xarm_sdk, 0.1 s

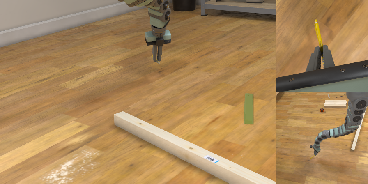R 436 -287 108, 35 0 -94, 4 -100 1, 9. Base. Camera -1529 106 705, 92 -14 -36, -16 -99 -5
arm.set_servo_cartesian([436.1, -286.9, 108.1, 179.2, -20.5, 2.7])
arm.set_gripper_position(70)
base.move(0.0, 0.0, 0.0)

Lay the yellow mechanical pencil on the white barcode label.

arm.set_servo_cartesian([418.5, -285.6, 122.1, 180.3, -20.8, 1.8])
arm.set_gripper_position(0)
base.move(0.0, 0.1, 0.0)
